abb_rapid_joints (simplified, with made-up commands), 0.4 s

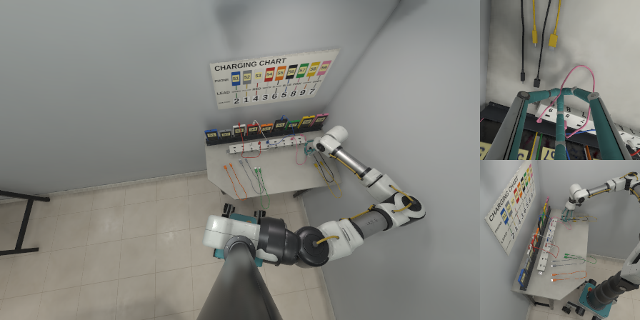R joints 78 65 -94 110 79 -66 -58, 563 -311 59, 15 15 -98, -27 96 10, 0, tips 0 -5 201, 4 3 201, -4 3 201. Torso joints 432. Base. Camera 37 1 1081, 35 8 -93, 20 -98 -1
MoveAbsJ [77.8,64.6,-93.8,110.5,78.5,-65.9,-57.7], v10, fine, tool0;
g_MoveTo 0.0;
Set_thumb [0.0,-4.6,200.7];
Set_index [4.4,3.2,201.5];
Set_middle [-3.9,3.1,201.0];
Set_torso [432.1];
Set_base [0.0,0.0,0.0];

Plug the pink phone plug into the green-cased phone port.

g_MoveTo 9.2;
Set_thumb [0.0,7.8,196.2];
Set_index [-11.1,-6.3,194.7];
Set_middle [10.8,-6.4,194.4];
Set_base [0.0,0.1,0.0];
